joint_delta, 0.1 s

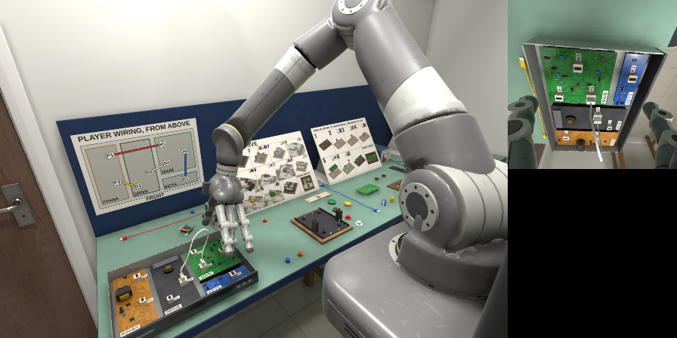R joints 22 40 48 114 -33 42 -159, 518 215 944, -4 27 -96, -100 -7 3, 148, tips 0 -88 178, 30 124 158, 0 83 180, -30 124 158. Torso joints 801. Base. Camera -79 402 1380, 82 -44 -37, -49 -87 -5

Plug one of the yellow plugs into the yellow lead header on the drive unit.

R553500525492463529495486t500508498i500501500m500493498r500501500 B500500500
